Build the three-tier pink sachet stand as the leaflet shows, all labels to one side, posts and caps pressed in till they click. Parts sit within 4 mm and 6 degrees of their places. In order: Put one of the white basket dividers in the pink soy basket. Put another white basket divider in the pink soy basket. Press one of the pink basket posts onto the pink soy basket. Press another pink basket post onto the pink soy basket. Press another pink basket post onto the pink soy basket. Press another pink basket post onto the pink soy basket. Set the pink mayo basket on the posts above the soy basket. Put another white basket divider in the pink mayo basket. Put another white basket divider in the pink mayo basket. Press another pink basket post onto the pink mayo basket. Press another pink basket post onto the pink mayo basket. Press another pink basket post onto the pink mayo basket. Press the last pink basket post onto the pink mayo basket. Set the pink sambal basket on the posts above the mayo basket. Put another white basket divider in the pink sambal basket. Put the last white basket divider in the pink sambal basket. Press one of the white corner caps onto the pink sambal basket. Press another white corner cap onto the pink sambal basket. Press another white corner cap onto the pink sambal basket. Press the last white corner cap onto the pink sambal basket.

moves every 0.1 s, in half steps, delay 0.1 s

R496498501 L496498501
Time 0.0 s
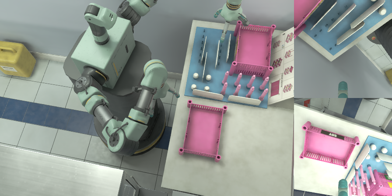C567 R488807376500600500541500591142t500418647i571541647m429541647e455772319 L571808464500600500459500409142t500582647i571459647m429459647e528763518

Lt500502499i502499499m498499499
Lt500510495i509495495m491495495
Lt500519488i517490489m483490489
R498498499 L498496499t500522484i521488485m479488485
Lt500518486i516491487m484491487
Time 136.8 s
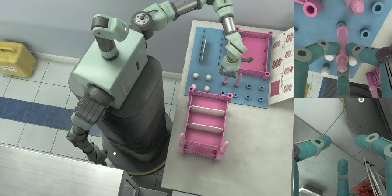C567 R388988351500600508600500498040t500472647i524514647m476514647e385860354 L575853428500600499556499417010t500512644i512493645m488493644e553779493

L491364456
L488364438e521430451
L488366424
L488370414
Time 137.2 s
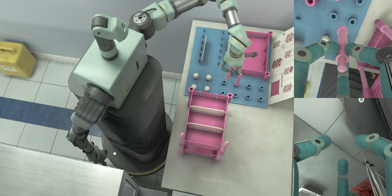C567 R388988351500600508600500498040t500472647i524514647m476514647e385860354 L574833420500600499556499417010t500512644i512493645m488493644e555771489

L486376408
L483388400
L483404394
L483430398
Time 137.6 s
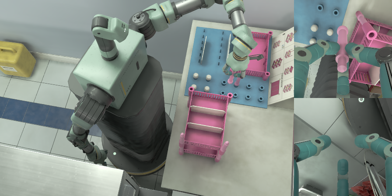C567 R388988350500600508600500498040t500472647i524514647m476514647e385860354 L572812404500600499556500417010t500512644i512493645m488493644e559758475

L486460412
L490482438
L495494466m534518471
hold
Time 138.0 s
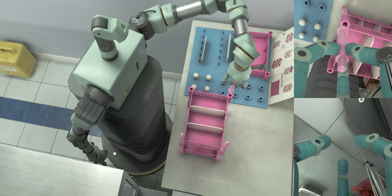C567 R388988350500600508600500498040t500472647i524514647m476514647e385860354 L570806389500600500556500417010t500512644i512493645m488493644e561752458

hold
hold
hold
hold
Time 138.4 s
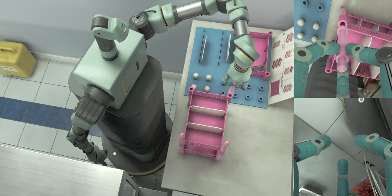C567 R388988351500600508600500498040t500472647i524514647m476514647e385860354 L570806389500600499556500417010t500512644i512493645m488493644e561752458

L498498502
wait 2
L498500502
L498504502502500498500
L498510500
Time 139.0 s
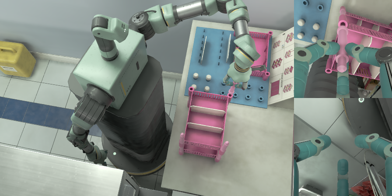C567 R388988350500600508600500498040t500472647i524514647m476514647e385860354 L571806389500600499556500417010t500512644i512493645m488493644e561752459

L498512500
L496512500
L496512500
L498510500t500475483i465518469m534518471
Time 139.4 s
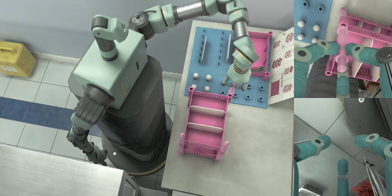C567 R388988350500600508600500498040t500472647i524514647m476514647e385860354 L571808389501600500556500417010t500512644i512493645m488493644e561754458

L498510500
L498510500
L498512500
L498512502
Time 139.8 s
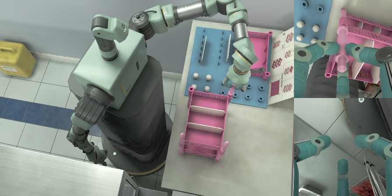C567 R388988350500600508600500498040t500472647i524514647m476514647e385860354 L571811389501600500556500417010t500512644i512493645m488493644e562755458

L498512502
L498512502
L498510500
L498510500
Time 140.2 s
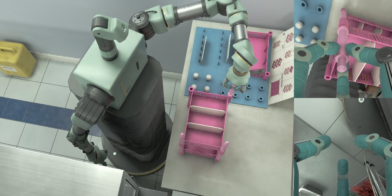C567 R388988350500600508600500498040t500472647i524514647m476514647e385860354 L571813389501600500556500417010t500512644i512493645m488493644e562756458

L498512500
L496512502
L496512502
L496516502502500500500
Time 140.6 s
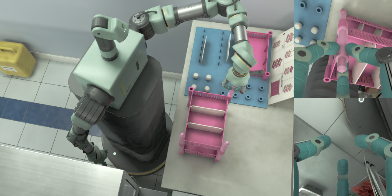C567 R388988350501600508600500498040t500472647i524514647m476514647e385860354 L571815389501600500556500417010t500512644i512493644m488493644e562758458

L498520502
L500524502
L500496502500500500500
Lt500475482i467519471m533519471
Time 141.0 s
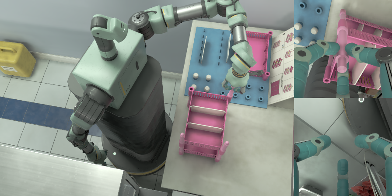C567 R388988350501600508600500498040t500472647i524514647m476514647e385860354 L571815388502600500556499417010t500512644i512493644m488493644e562758458

hold
hold
L496498502
hold
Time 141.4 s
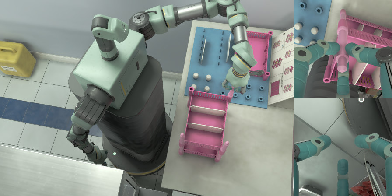C567 R388988350500600508600500498040t500472647i524514647m476514647e385860354 L571815389501600500556500417010t500512644i512493644m488493644e562758458

Lt500485491i479512486m521511486
L498496502502500500500t500498499i498501499m502501499
Lt500501500i501499500m499499500
Lt500502500i502499500m498499500
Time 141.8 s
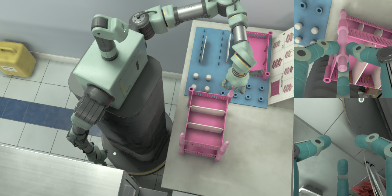C567 R388988350501600508600500498040t500472647i524514647m476514647e385860354 L571815389501600501556500417013t500514645i513493645m487493645e562758458

L498486502t500503500i502498500m498499500
L498462502t500507500i506496500m494496500
L498438502t500514501i512493501m488492501
L498424504t500513501
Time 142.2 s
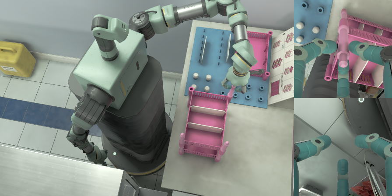C567 R388988350500600508600500498040t500472647i524514647m476514647e385860354 L571812389501600501556500417024t500520645i518490645m482490645e562756458

L506430518500496500500t500509501i508496501m493496501
L521452545500490502500i504498501m497498501
L540490573500482502500
L553534597500478500500
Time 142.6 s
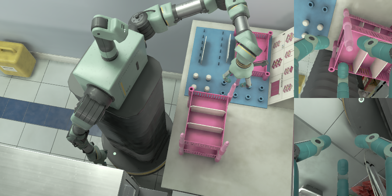C567 R388988350501600508600500498040t500472647i524514647m476514647e385860354 L574801395501600501560500420047t500532646i527485646m473484646e560749463

L557574605500476500500
L555600601500478500500
L548616593500478500500
L542624583500480500500
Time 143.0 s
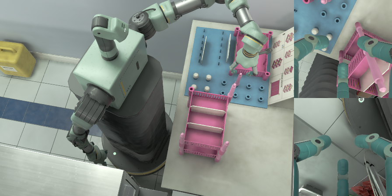C567 R388988351500600508600500498040t500472647i524514647m476514647e385860354 L584817413500600501571501429047t500532646i528485647m473484646e559760477

L536628573500482500500
L530630561500486500500
L523622545500490498500
L513602528500494498500
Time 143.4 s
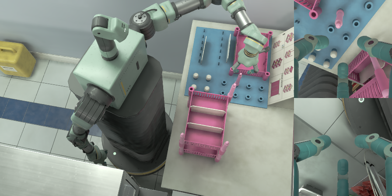C567 R388988351500600508600500498040t500472647i524514647m476514647e385860354 L590837423499600501577501436047t500532646i528485647m473484646e557769484

L504572512
L498536502
hold
hold
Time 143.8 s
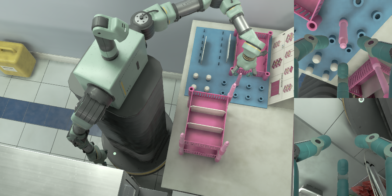C567 R388988351500600508600500498040t500472647i524514647m476514647e385860354 L591850426500600501578501437047t500532646i528485647m473484646e557777485

L496498500
hold
L498510500t500494500i493503500m506504500
L498536498498500500500t500489500i489506500m510506500
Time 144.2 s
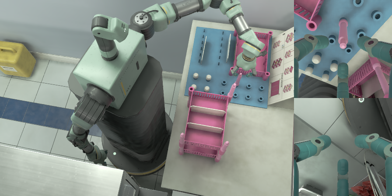C567 R388988350500600508600500498040t500472647i524514647m476514647e385860354 L591850426500600501578500437044t500530646i526485647m474485647e557777485

L498556496t500489500i489506500m510506500
L498562496t500489501i489506500m511506500
L498550498t500494500i498501499m505503499
L498532498t500492497i489507495m511506495
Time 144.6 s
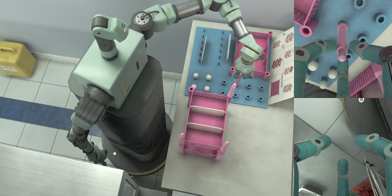C567 R388988351500600508600500498040t500472647i524514647m476514647e385860354 L591861425500600500578500437017t500517647i514492647m486492647e557783484

L496516500t500497500i497502500m502501500
Lt500496498i495503498m505503498
L496504500t500484492i481511488m519511488
Lt500474483i469518473m532518473
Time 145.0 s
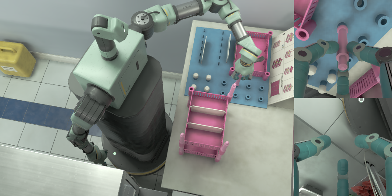C567 R388988351501600508600500498040t500472647i524514647m476514647e385860354 L591863425500600500578500437012t500514646i513493646m487493646e557784484

Lt500473482i467519471m534519470
hold
Lt500473481i466519469m534520469
Lm535520469
L498488500
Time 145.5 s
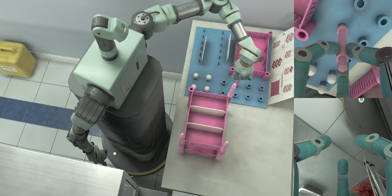C567 R388988350500600508600500498040t500472647i524514647m476514647e385860354 L591863425500600500578500437010t500512645i512493645m488493645e557784483

L498468500
L494440496
L482414492500504500500
L462396485500510500500
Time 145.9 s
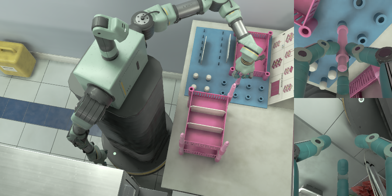C567 R388988351500600508600500498040t500472647i524514647m476514647e385860354 L591855425500600500577500437010t500512645i512493645m488493645e557780485

L437390476500518500500
L415390466500526500500
L401396461500530500500
L395404457500532502500
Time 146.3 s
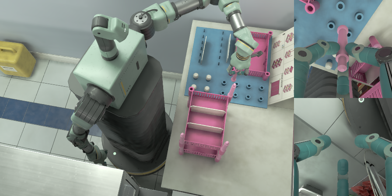C567 R388988351500600508600500498040t500472647i524514647m476514647e385860354 L580839421500600499570499428010t500512645i512493645m488493645e556773486

L391410455502534502500
L387414455502534502500
L385416455502534502500
L383420455500534502500t500473482i465518468m535520468
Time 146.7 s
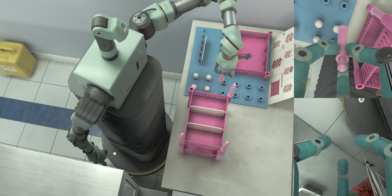C567 R388988350500600508600500498040t500472647i524514647m476514647e385860354 L559821412500600500552500415010t500512645i512493645m488493645e557763482

L381424453500536500500e510444440
L381432453500536500500
L381442453502536502500
L391456457502532502500
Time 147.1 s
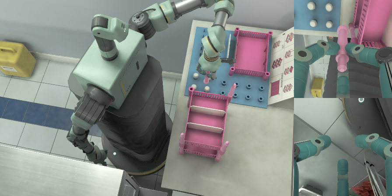C567 R388988351501600508600500498040t500472647i524514647m476514647e385860354 L539809404501600500532500405010t500512645i512493645m488493645e559754470

L411472466500528502500
L437484478500520502500
L466494489
hold
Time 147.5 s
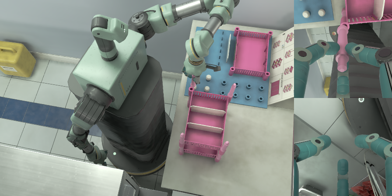C567 R388988350501600508600500498040t500472647i524514647m476514647e385860354 L526806399500600501519501402010t500512645i512493645m488493645e560750459

L496498500
hold
hold
hold
hold
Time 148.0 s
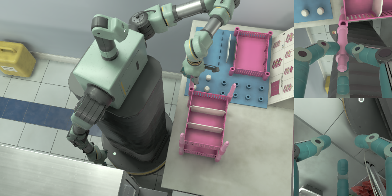C567 R388988350501600508600500498040t500472647i524514647m476514647e385860354 L526806399500600501519501402010t500512645i512493645m488493645e560750459

Lt500474482m536519467
L498498500
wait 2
L498500500
L498504500
L498508500498500498500
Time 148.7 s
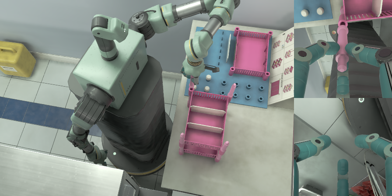C567 R388988350500600508600500498040t500472647i524514647m476514647e385860354 L526806399500600501519501402010t500512644i512493645m488493645e560750459

L496510502
L496512502
L498512502
L498512500
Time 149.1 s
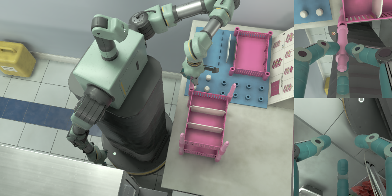C567 R388988350500600508600500498040t500472647i524514647m476514647e385860354 L526808398500600500519500402010t500512644i512493645m488493645e561752459

L498512500
L498512502
L498512502
L498512502
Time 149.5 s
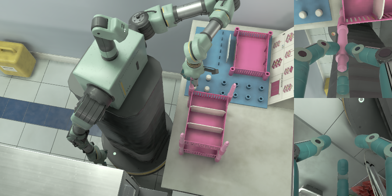C567 R388988350500600508600500498040t500472647i524514647m476514647e385860354 L526810398500600500519500402010t500512644i512493645m488493645e561753458

L498512500t499474483i464518468
L498512500
L496512500
L496512502
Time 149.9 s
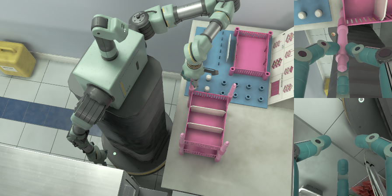C567 R388988350500600508600500498040t500472647i524514647m476514647e385860354 L526813398500600500519500402010t500512645i512493645m488493645e562755458

L498512502
L498512502
L498514502
L498518502
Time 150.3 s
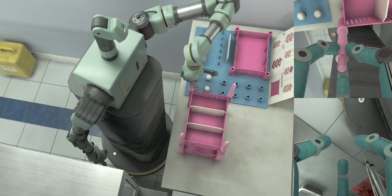C567 R388988350501600508600500498040t500472647i524514647m476514647e385860354 L526815398501600500519500402010t500512644i512493645m488493645e562756458

L500498500500500500500
Lt500473481i466520469m534520469
hold
hold
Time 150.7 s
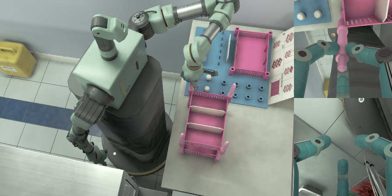C567 R388988350500600508600500498040t500472647i524514647m476514647e385860354 L526815398500600500519500402010t500512644i512493645m488493645e562756458

L496498500
hold
Lt500476484i470517475m531517475
Lt500489495i486508492m514508492
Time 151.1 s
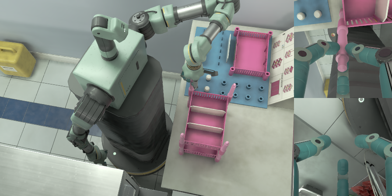C567 R388988350500600508600500498040t500472647i524514647m476514647e385860354 L526815398501600500519500402011t500512645i512493645m488493645e562756458

L496496502t500501500i500500501m500500501
Lt500502500i501499500m499499500
L498496502t500503499i502499499m498499499
L498480500t500503499i502499499m497499499
L498458500t500512500i510494500m490494500
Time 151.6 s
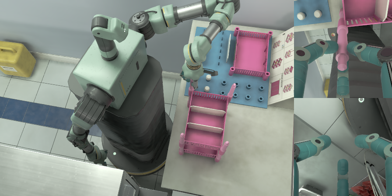C567 R388988350500600508600500498040t500472647i524514647m476514647e385860354 L526815399501600500519500402017t500516645i515492645m486492645e562756458

L498438502500498500500t500520502i517490501m483490501
L502430506t500525502i522487501m478487502
L519444522502490500500t500526501i524486501m476486501
L541464539500482500500t500527500i524486500m476486500
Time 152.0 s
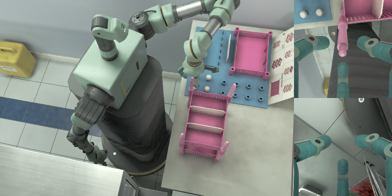C567 R388988350501600508600500498040t500472647i524514647m476514647e385860354 L526806399501600500520500402054t500536646i530483646m470483646e561751459

L568496562500472500500t500525500i524486500m476486500
L586522580500466500500t500527500i524486500m476486500
L596544589500462500500t500522498i522487497m478487497
L598556591500460500500t500515497m486492497
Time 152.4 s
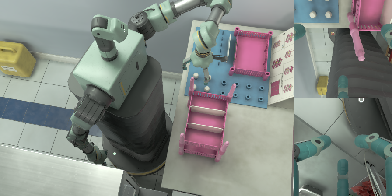C567 R388988350501600508600500498040t500472647i524514647m476514647e385860354 L539805409500600500536500407133t500575647i565462647m435463647e556754479

L596564589502460500500t500507498
L594568588502460498500t500504499i502499499
L592572586502460498500t500501500
L592574586500460498500
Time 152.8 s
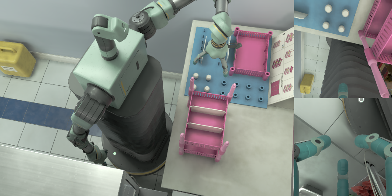C567 R388988351500600508600500498040t500472647i524514647m476514647e385860354 L556816425499600500558500418142t500586644i574457644m426457645e550763496

L590574586500462498500
L590576586502462498500
L590576584502462498500
L590578584502462498500
